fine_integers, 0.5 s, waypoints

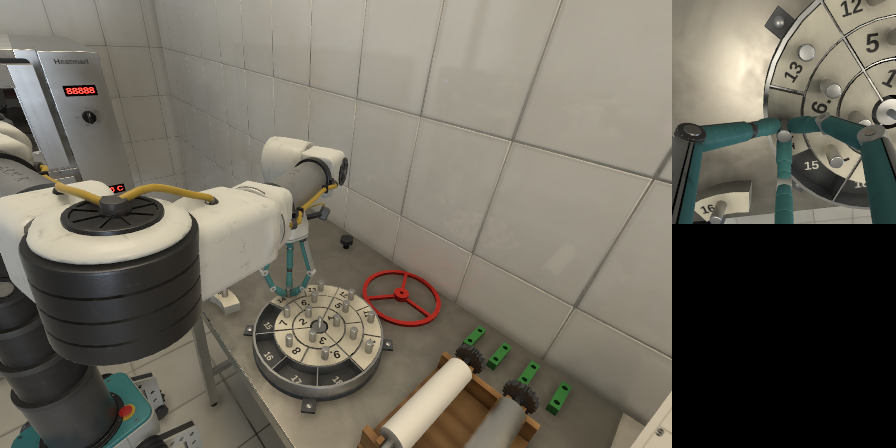R 383 -439 55, 0 0 -100, -75 -66 1, 9, tips 0 -10 199, 9 5 199, -10 6 200. Base. Camera 6 -819 543, 70 50 -51, 61 -79 7
38281,-43949,5505,28585,-12900,-14,865,0,-998,19923,888,537,19905,-1015,607,19980,0,0,0

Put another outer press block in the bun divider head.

38483,-43580,8092,28696,-12780,143,1436,0,-1337,19880,1070,682,19948,-1318,784,19945,-2,95,0
